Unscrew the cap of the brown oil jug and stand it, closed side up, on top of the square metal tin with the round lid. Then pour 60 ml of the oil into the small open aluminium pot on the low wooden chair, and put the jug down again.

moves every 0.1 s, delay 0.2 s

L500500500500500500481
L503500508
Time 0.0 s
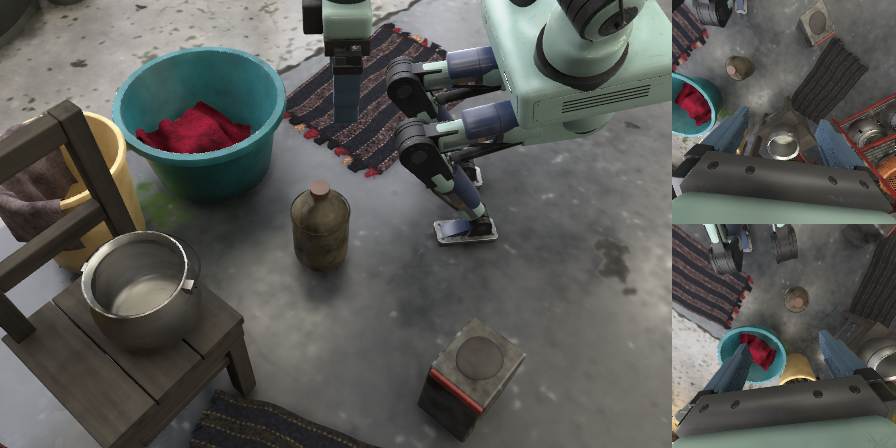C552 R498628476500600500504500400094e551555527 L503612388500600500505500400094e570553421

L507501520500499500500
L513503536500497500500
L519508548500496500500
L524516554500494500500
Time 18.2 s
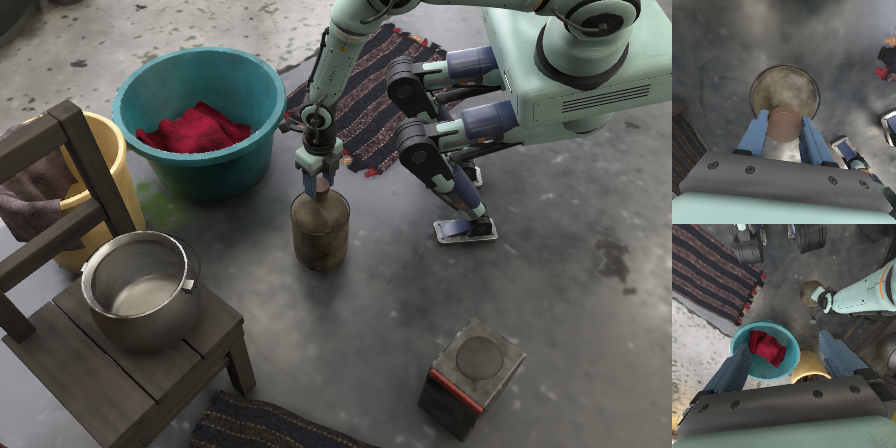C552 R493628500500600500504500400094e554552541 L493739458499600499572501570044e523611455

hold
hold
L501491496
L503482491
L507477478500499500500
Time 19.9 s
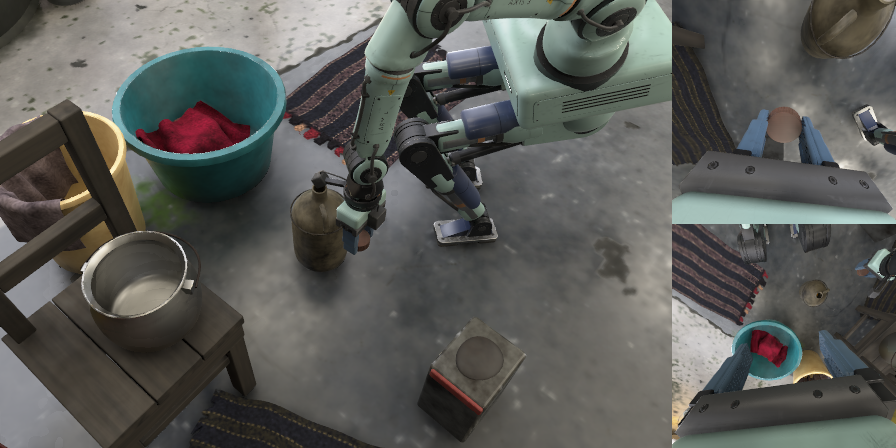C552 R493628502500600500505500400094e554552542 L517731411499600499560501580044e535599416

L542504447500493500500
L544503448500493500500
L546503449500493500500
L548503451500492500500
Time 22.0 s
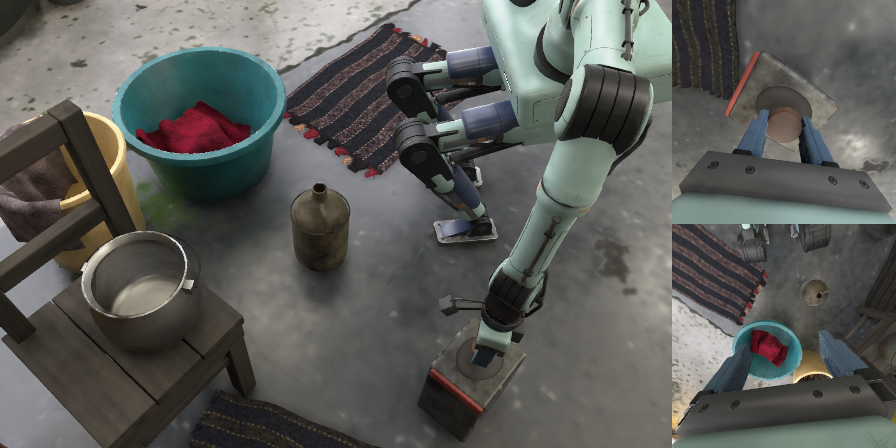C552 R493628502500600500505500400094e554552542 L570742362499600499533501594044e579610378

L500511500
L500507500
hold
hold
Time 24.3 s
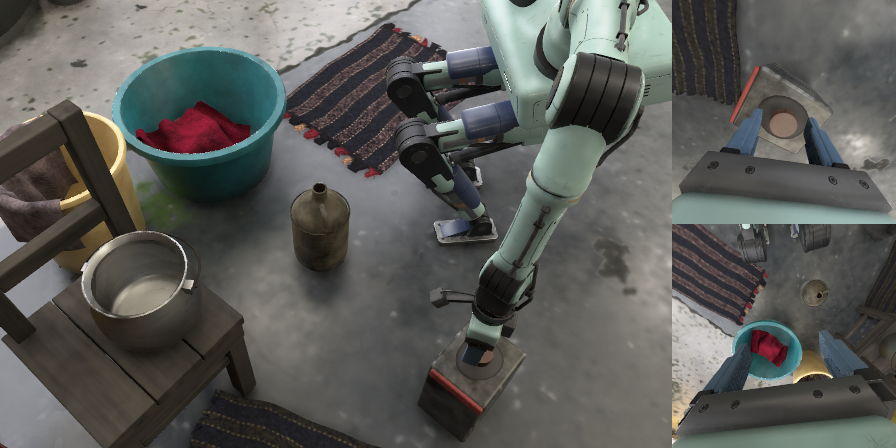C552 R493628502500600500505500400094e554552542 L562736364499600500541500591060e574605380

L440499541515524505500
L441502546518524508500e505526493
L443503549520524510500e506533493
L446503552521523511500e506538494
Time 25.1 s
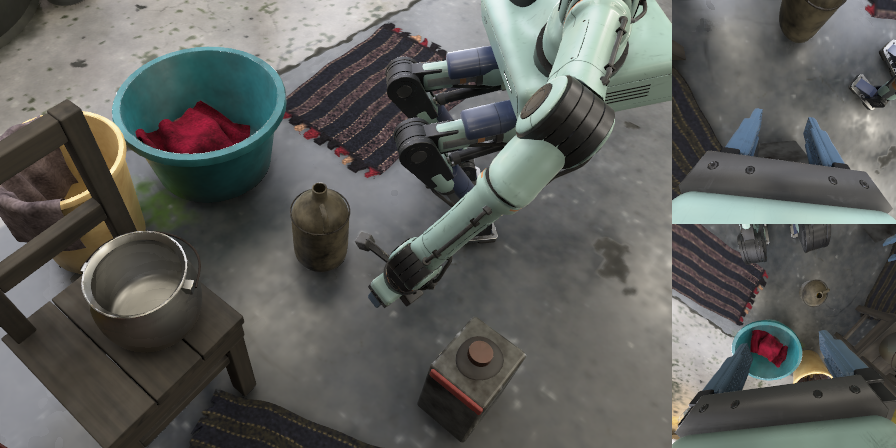C552 R493628502500600500505500400094e554552542 L523735395491591541583485553060e571621380

L458504562519516516500
L461506564518514516500
L465509563517512515500e488550521
L470513561515510512500e487549525
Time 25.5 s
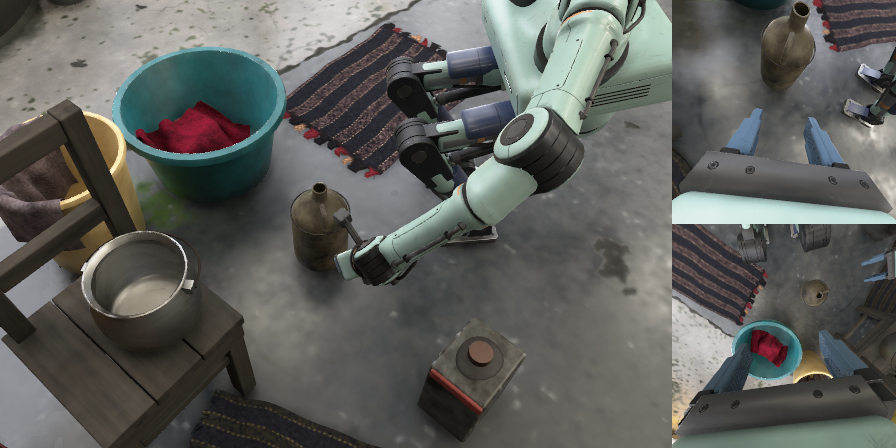C552 R493628502500600500505500400094e554552542 L508737415486577562594491532060e567636384

L477518554511507510500
L483521544507504506500
L489519532504502503500
L494513518
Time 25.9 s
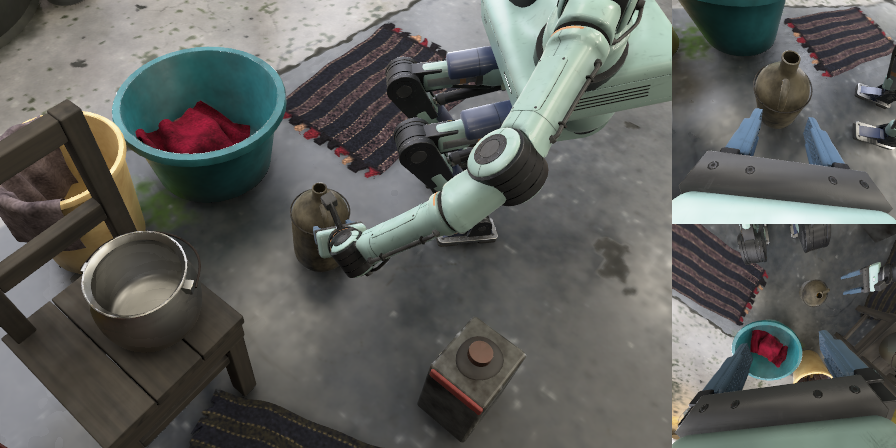C552 R493628502500600500505500400094e554552542 L500741432484566573597499523060e563648391

hold
L500502502
hold
hold
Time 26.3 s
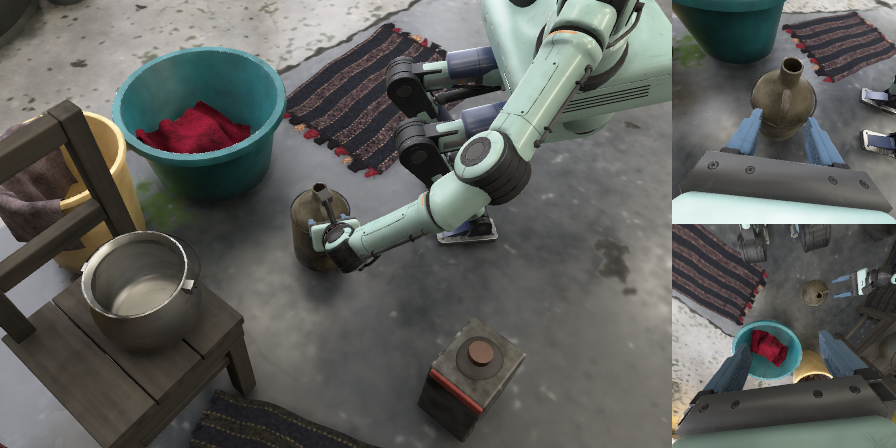C552 R493628502500600500505500400094e554552542 L497745439483564575598500522060e560655396

L499504504500499500486
L499508510
L498512517500498500500
L497514519
L497514519
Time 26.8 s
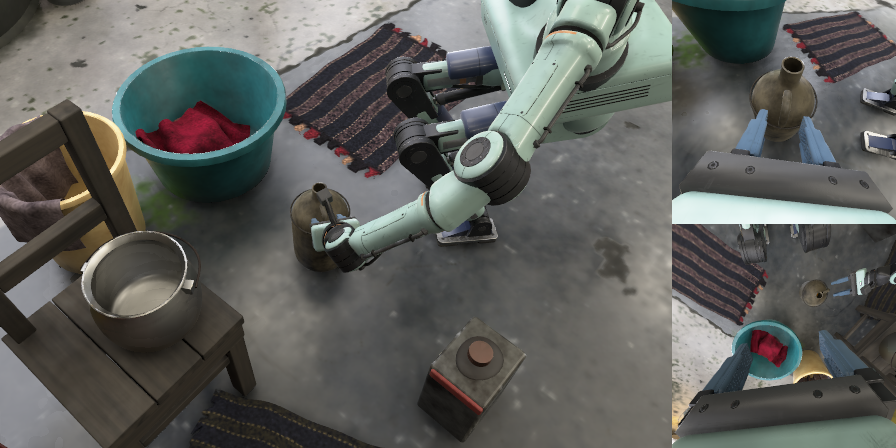C552 R493628502500600500505500400094e554552542 L497747441483564575597500522046e560656398

L497512516500499501500
L498508510
L499504506500499500500
hold
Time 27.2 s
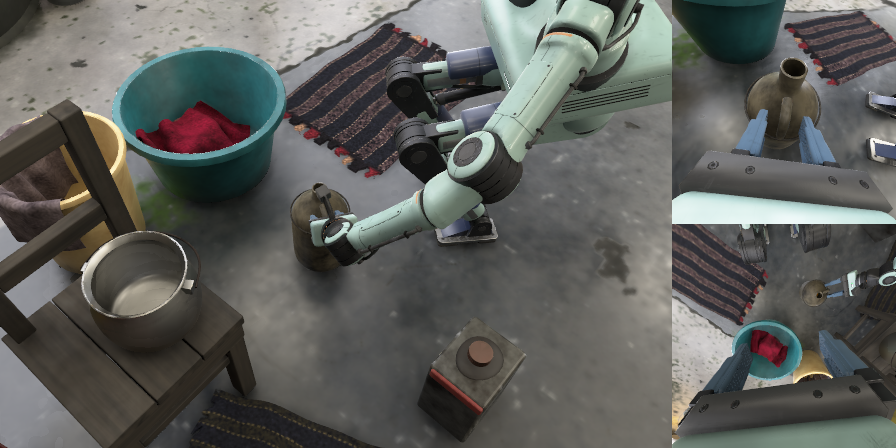C552 R493628502500600500505500400094e554552542 L496751446482564575597500524046e559659400

hold
hold
L500500500500500500460
L500500500500500500460
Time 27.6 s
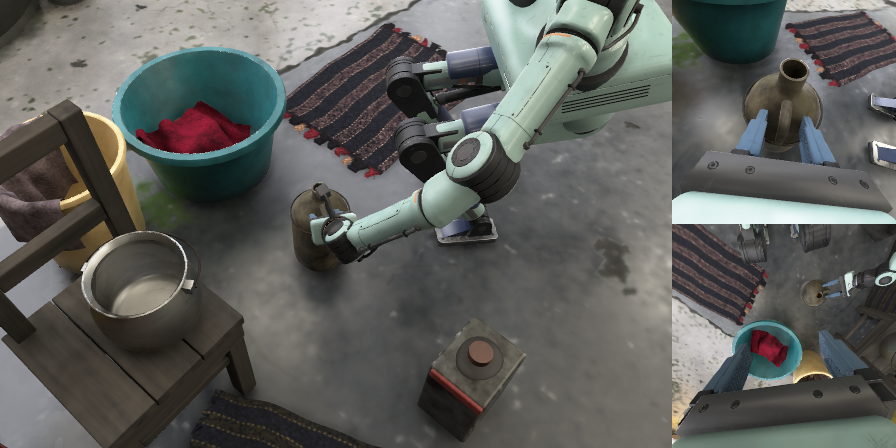C552 R493628502500600500505500400094e554552542 L496752447481564575597500525046e559660401

L500500500500500500475
hold
hold
hold
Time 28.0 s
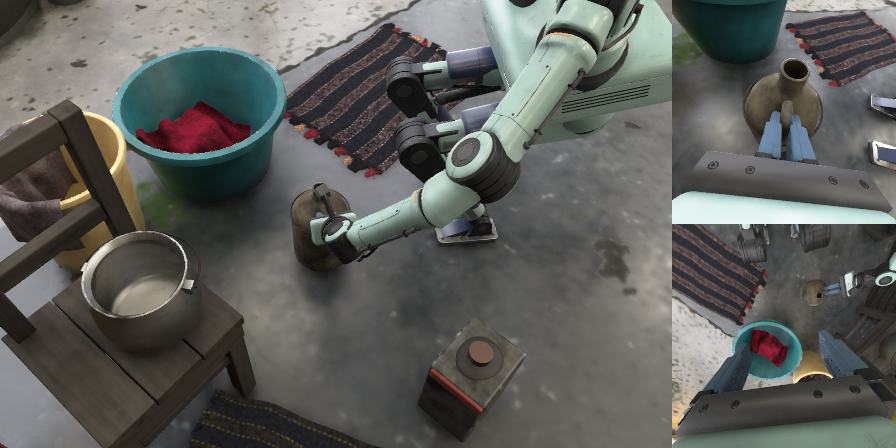C552 R493628502500600500505500400094e554552542 L496752447481564575597500525014e559660401

L501493499
L501486497
L502477492501499500500
L502474488501498500500
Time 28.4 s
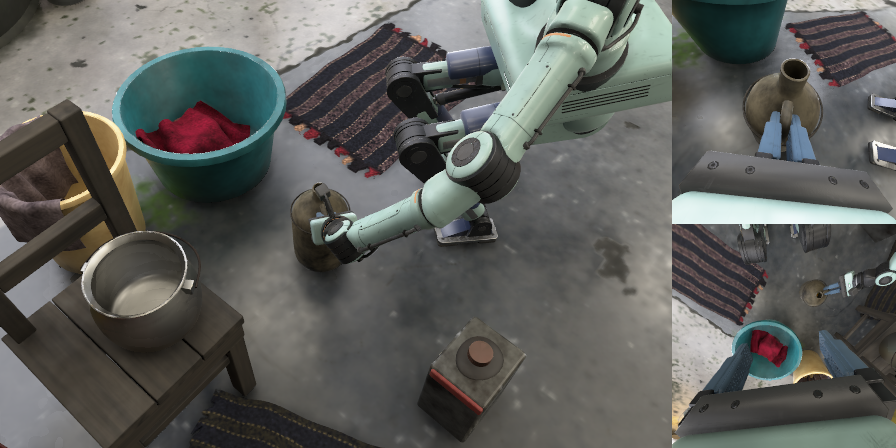C552 R493628502500600500505500400094e554552542 L496752447481564574597500525014e559660401

L503480489
hold
hold
L500498500
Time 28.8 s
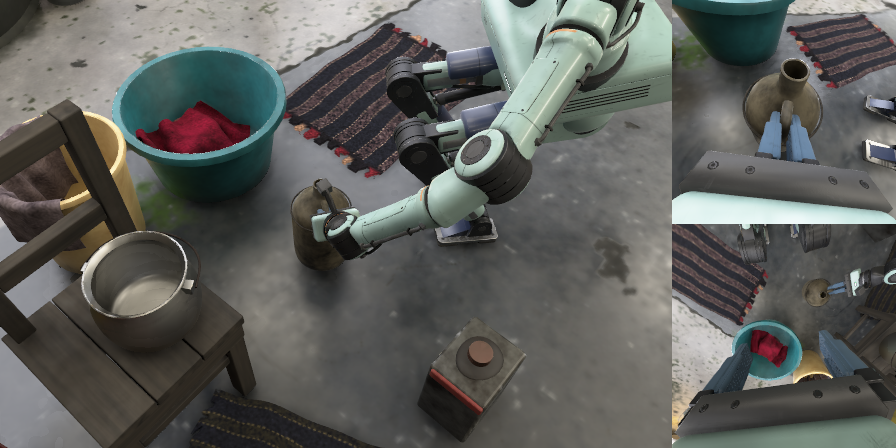C552 R493628502500600500505500400094e554552542 L497744444480565574597500526014e561652394

hold
L500498500502500501500
hold
L500499500
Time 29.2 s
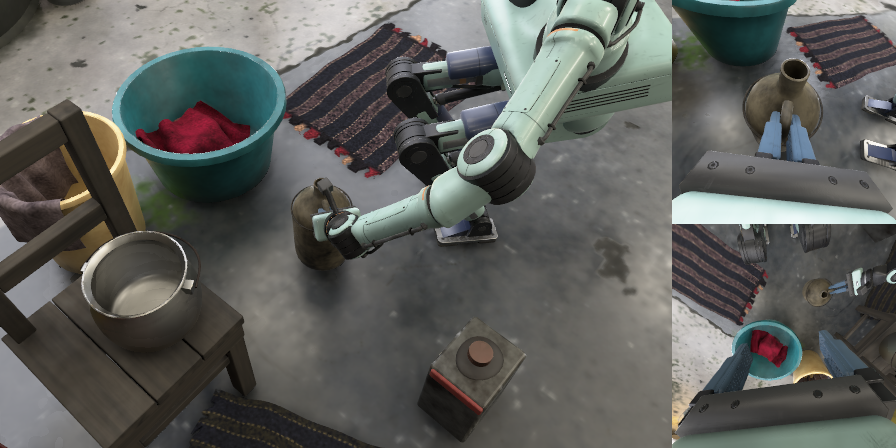C552 R493628502500600500505500400094e554552542 L497743444480565574596500526014e561652394

hold
L501494494500499500500
L504485484498496501500
L506476470494493501500e518469474
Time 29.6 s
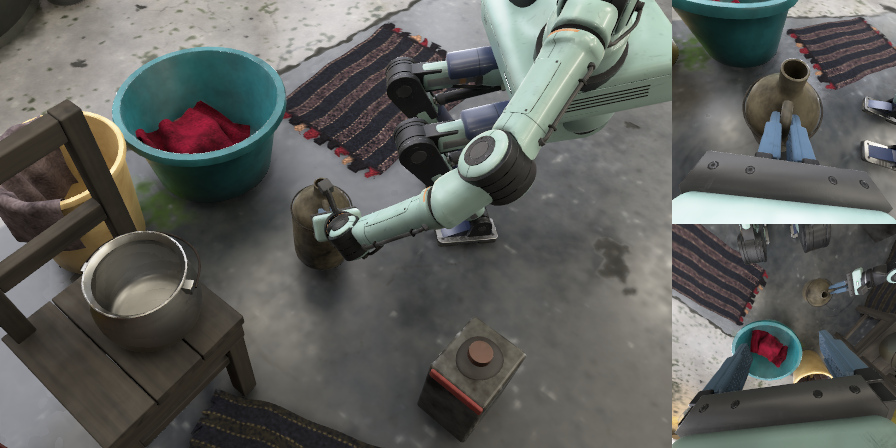C552 R493628502500600500505500400094e554552542 L497743444480564574596500526014e561653394

L509469457491491502500e524458468
L510466448489490502500e526452469
L510466441488489504500
L509467438487488504500
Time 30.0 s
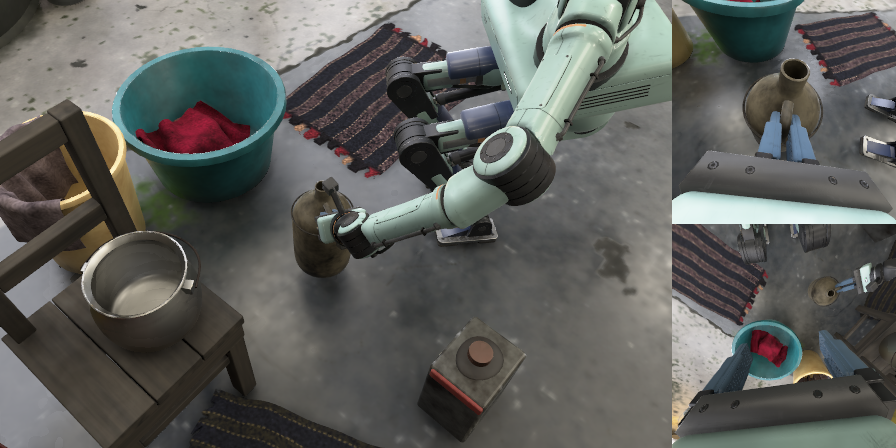C552 R493628502500600500505500400094e554552542 L499737436474568568594503533014e566644387

L507467436486487505500
L505467435485486506500
L503467435483486507500
L501466435483487508500
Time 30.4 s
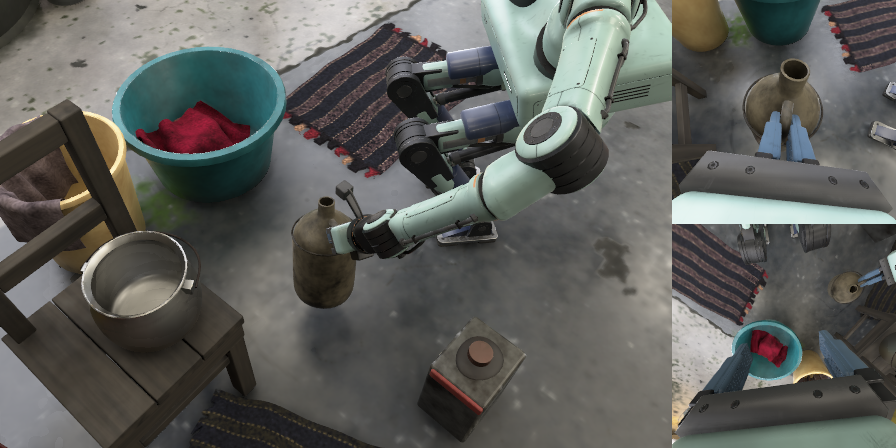C552 R493628502500600500505500400094e554552542 L502725412461578550588515546014e577622378

L498465437483487508500
L495465438483487509500
L492464441482488510500
L489464442482488511500
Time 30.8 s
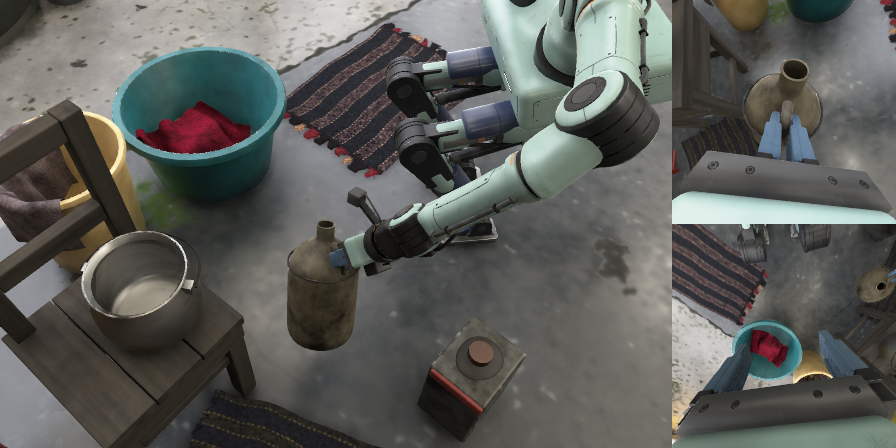C552 R493628502500600500505500400094e554552542 L503715393450581529579530554014e582611377

L486463445482489511500
L482462447482489512500
L479461450481490512500
L475460452481491513500e489483508
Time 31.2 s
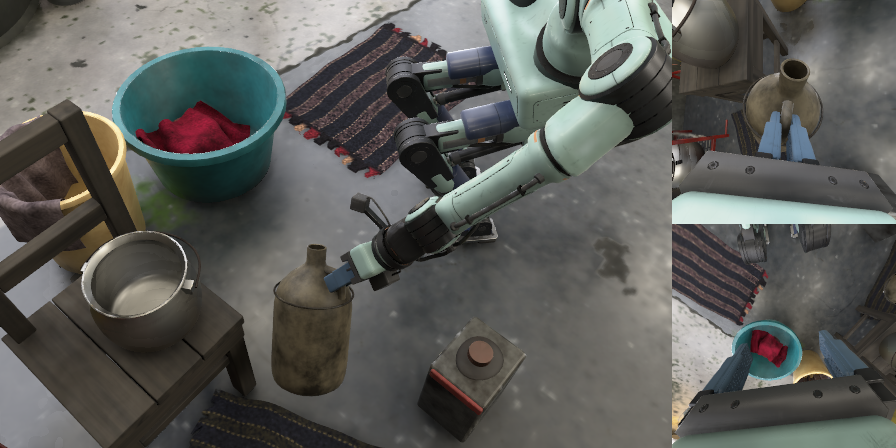C552 R493628502500600500505500400094e554552542 L499702371437578501565552555014e585599378

L471459455481492513500e485486509
L466457458481493514500e482490509
L462456462481493514500e479495509
L456455467480494514500e475499510
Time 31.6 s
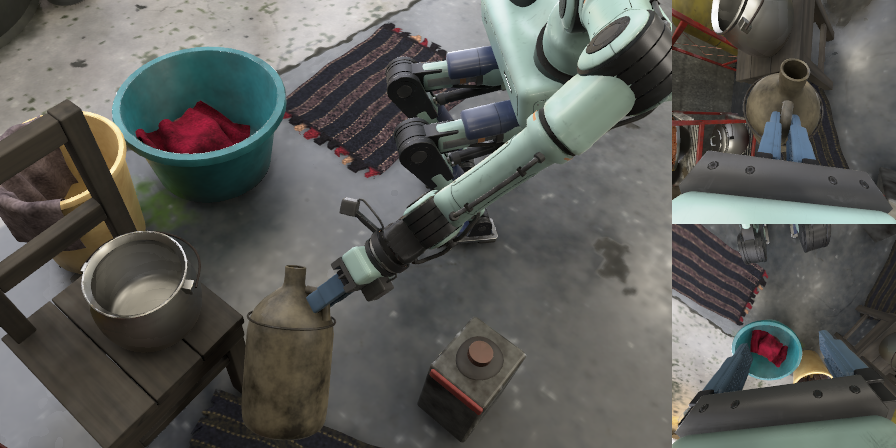C552 R493628502500600500505500400094e554552542 L492691357429568480553569550014e582594380

L450454473480495514500e472503511
L445455480481496513500e468508512
L441458488482497512500e465512514
L439462498483498510500e463515516
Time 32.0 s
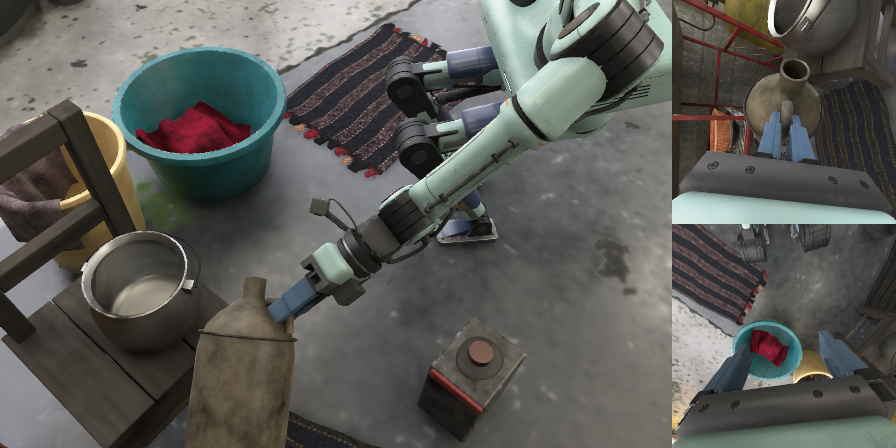C552 R493628502500600500505500400094e554552542 L476674343422548459536587534014e571594385

L437467507484499507500
L438473516486500505500
L439480523488500503500
L445486528490501502500
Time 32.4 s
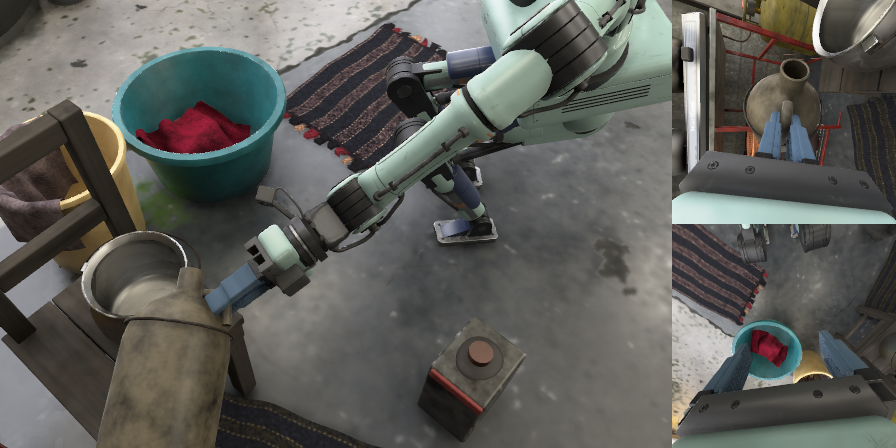C552 R493628502500600500505500400094e554552542 L456662342420532450527595518014e558598391

L453492529492501502500
L466496524
L481499514
L492499506
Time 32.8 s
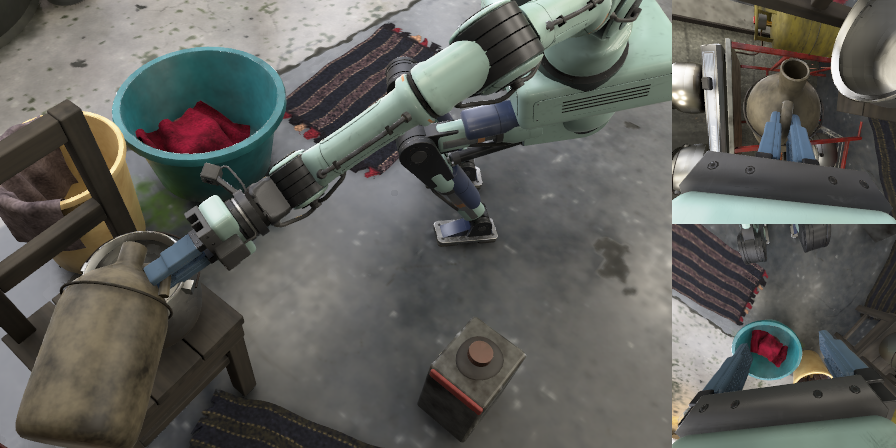C552 R493628502500600500505500400094e554552542 L438658350419526447525596508014e546605399

hold
L499498501497500501500
L500498500
hold
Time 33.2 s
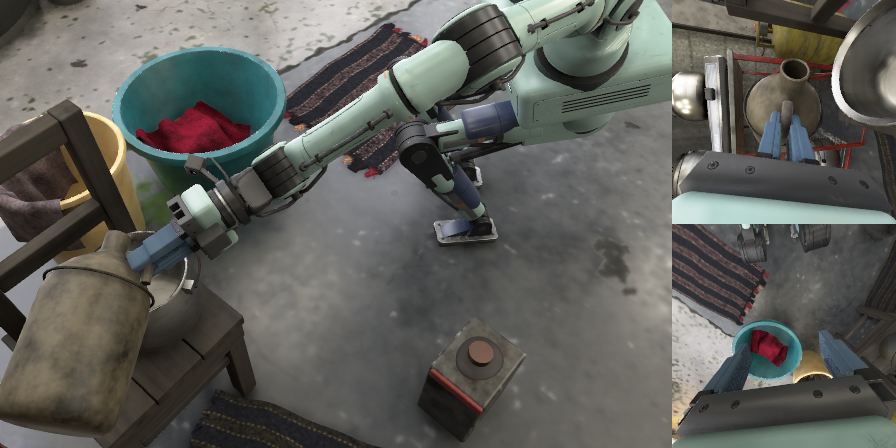C552 R493628502500600500505500400094e554552542 L434658353419525447525596508014e545606401

L500499500497500502500
hold
hold
hold
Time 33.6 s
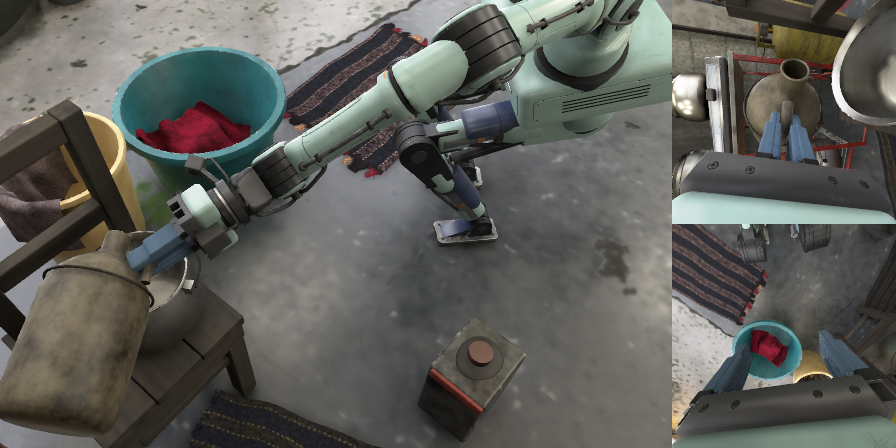C552 R493628502500600500505500400094e554552542 L434658353419524447525597506014e544606401

L500498500
hold
L500497500
hold
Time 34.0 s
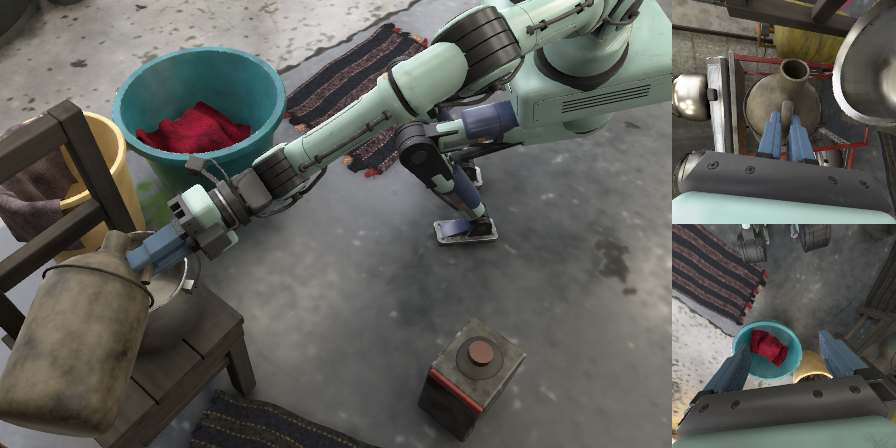C552 R493628502500600500505500400094e554552542 L434658353419524447524597506014e544606401

hold
hold
L500501501490500502500
L500505503482500503500
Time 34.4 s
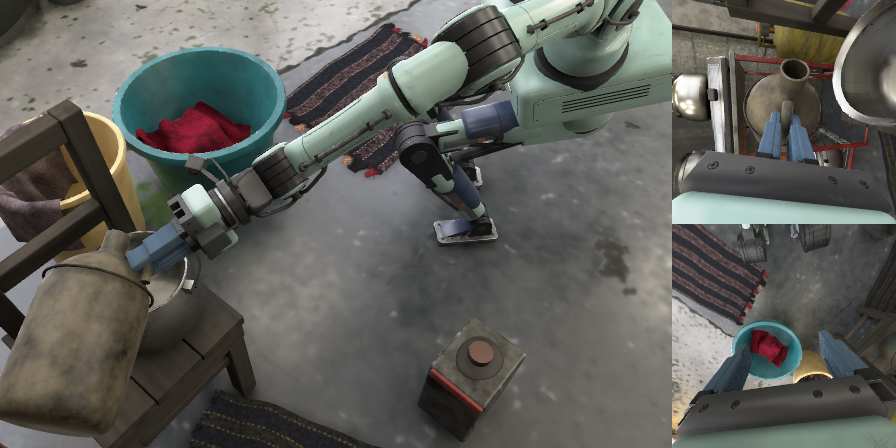C552 R493628502500600500505500400094e554552542 L434658353419524447524597506014e544606401

L500509506476500504500
L500511508476500504500
L501509507479500503500
L501508506483500502500
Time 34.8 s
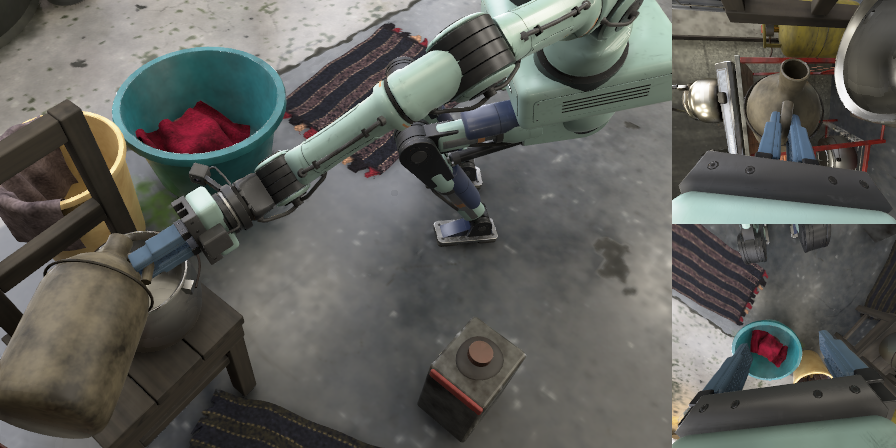C552 R493628502500600500505500400094e554552542 L434660353418514444523597491014e543610401

L501504503489500502500
hold
hold
hold
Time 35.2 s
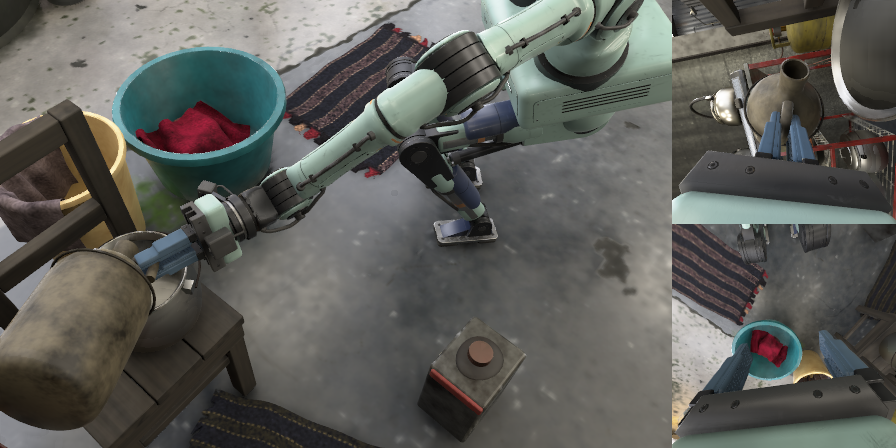C552 R493628502500600500505500400094e554552542 L434663355418501442521594472014e541617403

hold
hold
hold
hold
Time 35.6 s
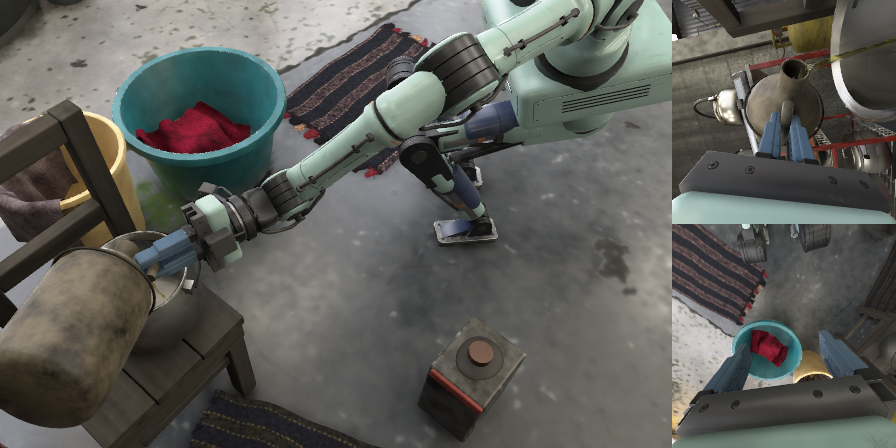C552 R493628502500600500505500400094e554552542 L434663356418500443521593470014e541618404

hold
hold
hold
hold
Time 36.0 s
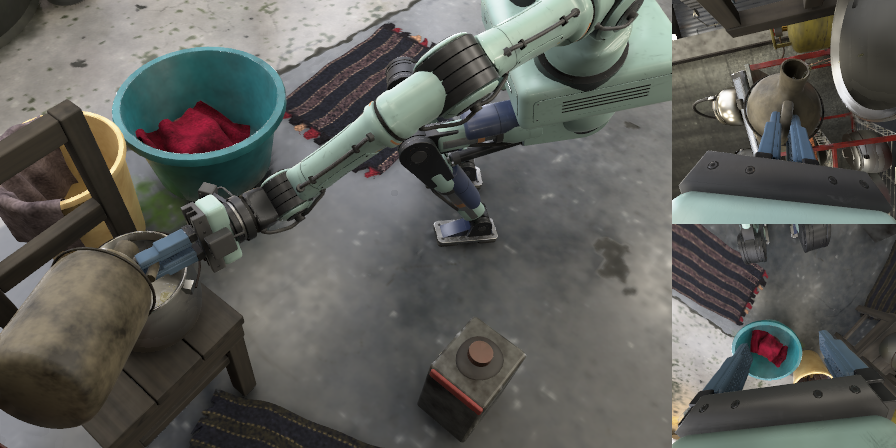C552 R493628502500600500505500400094e554552542 L434663355418500442521593471014e541618403

hold
hold
hold
hold
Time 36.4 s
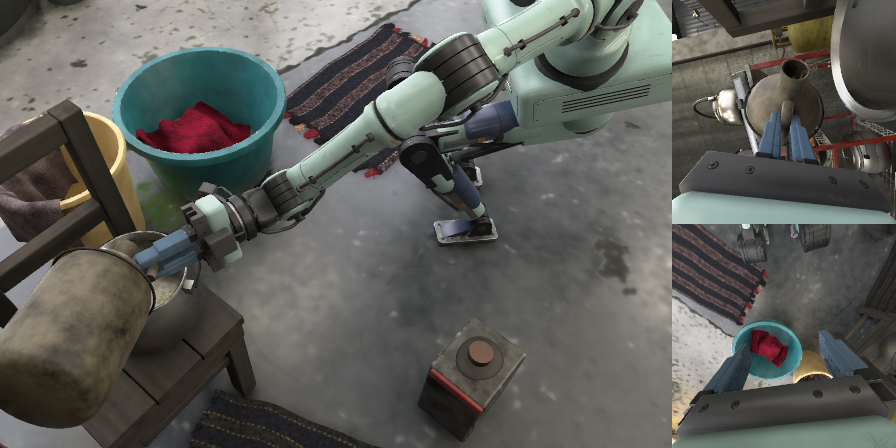C552 R493628502500600500505500400094e554552542 L434663355418500443521593470014e541618403

L500499500498500501500
L500500501497500501500
hold
hold
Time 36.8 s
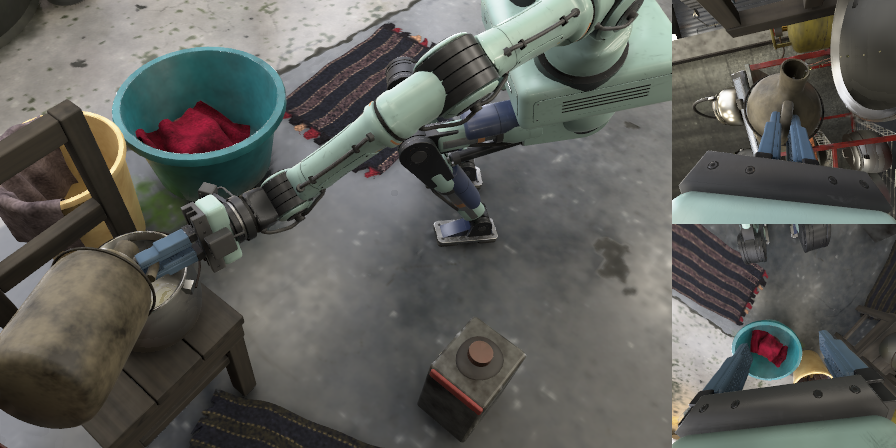C552 R493628502500600500505500400094e554552542 L434663355418500442521593470014e541618404

hold
hold
hold
hold
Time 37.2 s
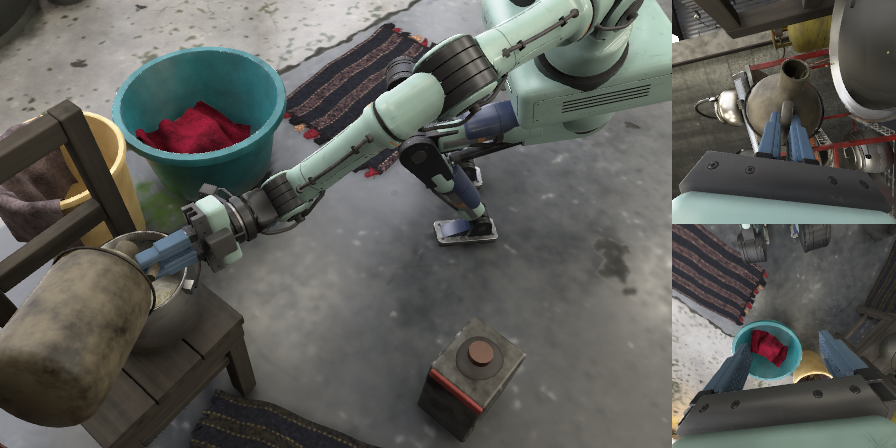C552 R493628502500600500505500400094e554552542 L434663356418499443521593469014e541619404

hold
hold
hold
hold
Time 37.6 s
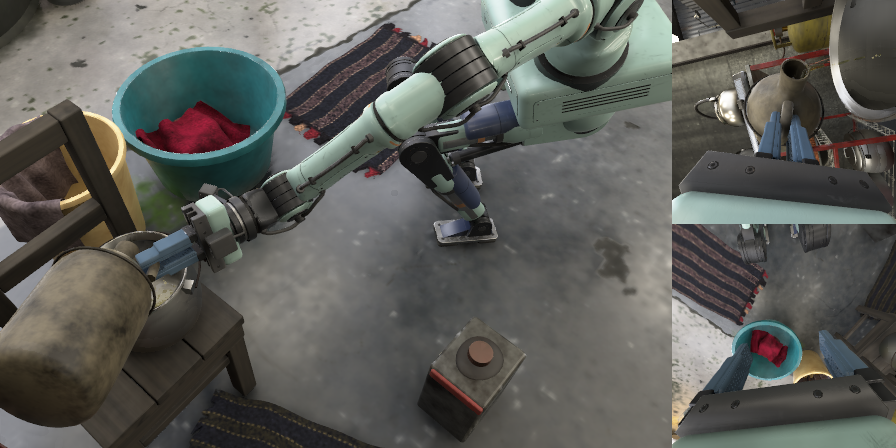C552 R493628502500600500505500400094e554552542 L434663356418499443521593469014e541619404

hold
hold
hold
hold
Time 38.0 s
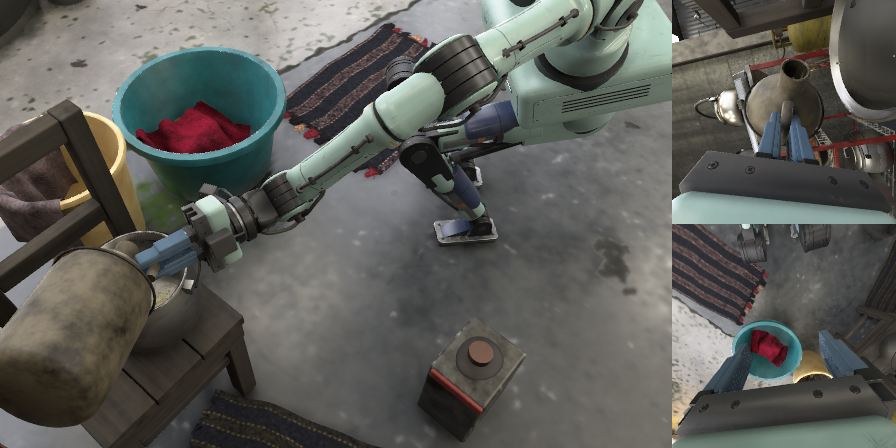C552 R493628502500600500505500400094e554552542 L434663356418499443521593469014e541619404

hold
L500499500497500501500
L500500501496500501500
hold
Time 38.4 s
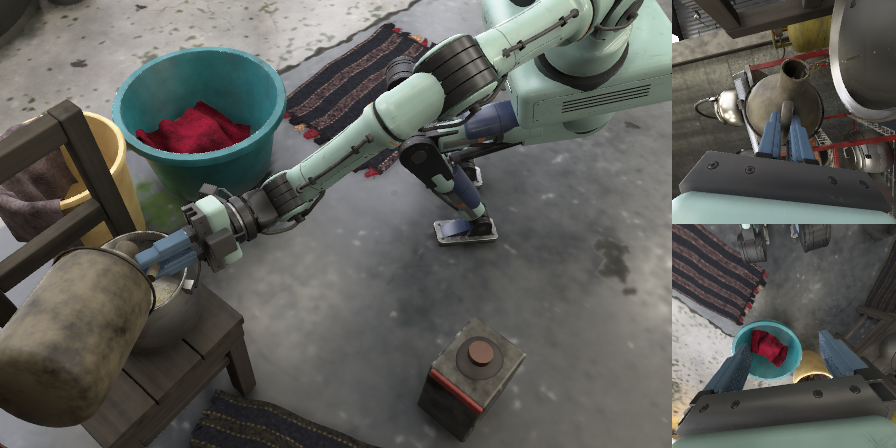C552 R493628502500600500505500400094e554552542 L434663356418499443521593469014e541619404

hold
hold
hold
hold
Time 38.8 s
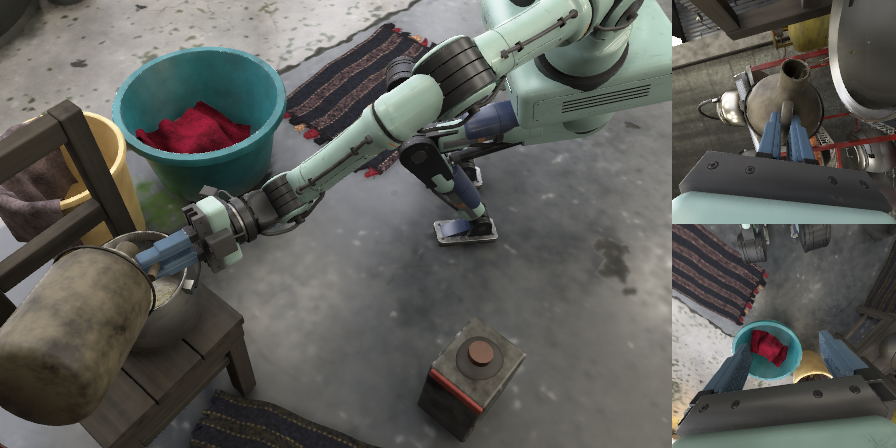C552 R493628502500600500505500400094e554552542 L434664356418498443521592467014e540619404

hold
hold
hold
hold
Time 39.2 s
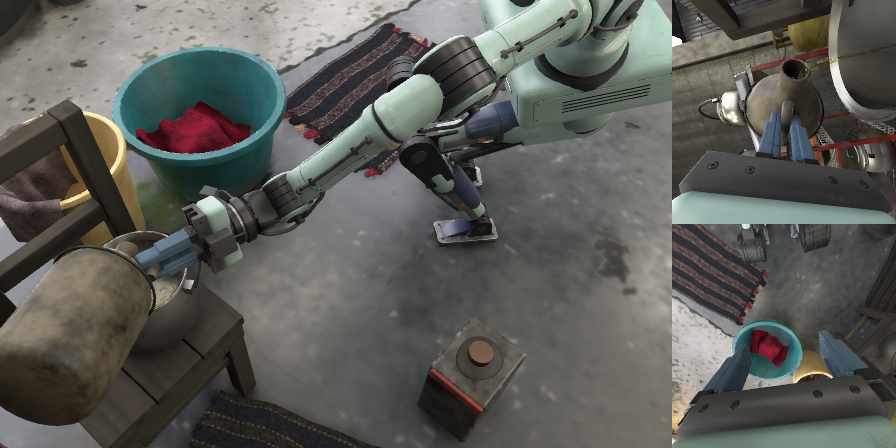C552 R493628502500600500505500400094e554552542 L434664356418498443521592467014e540619404

hold
hold
hold
hold
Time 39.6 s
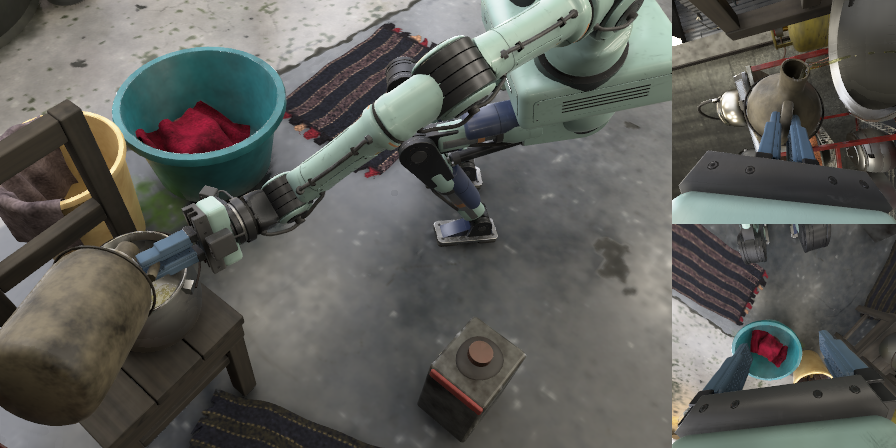C552 R493628502500600500505500400094e554552542 L434664356418498443521592467014e540620404

hold
hold
hold
hold
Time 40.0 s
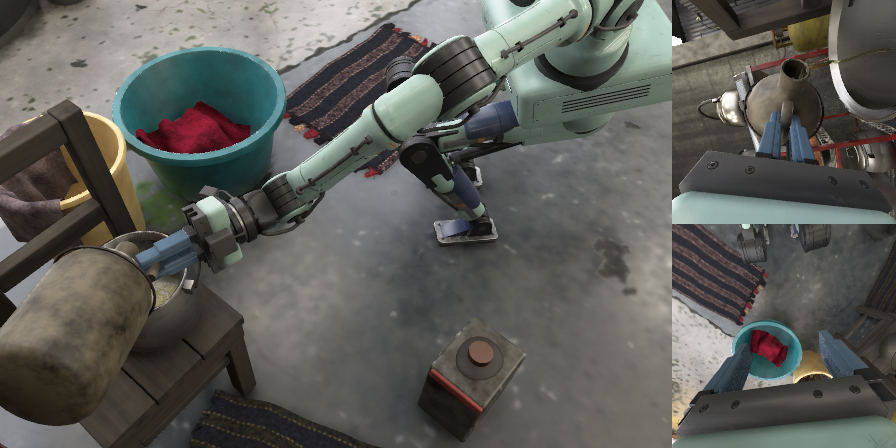C552 R493628502500600500505500400094e554552542 L434664356418498443521592467014e540620404

hold
hold
hold
hold
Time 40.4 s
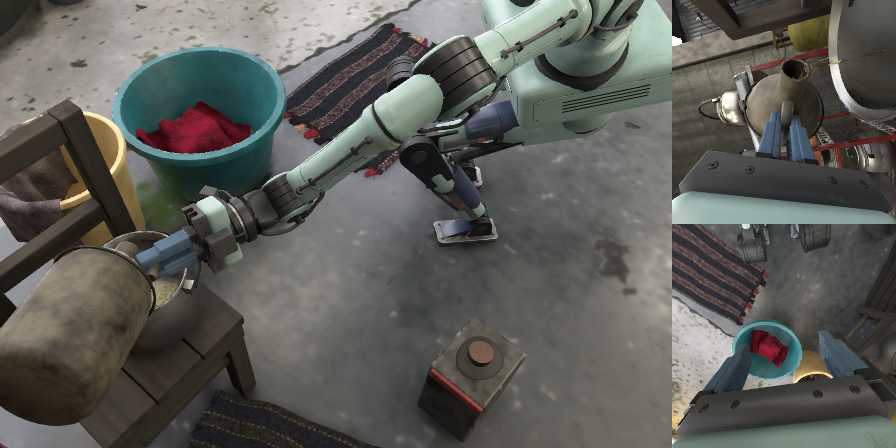C552 R493628502500600500505500400094e554552542 L434664356418498443521592467014e540620404

hold
hold
hold
hold
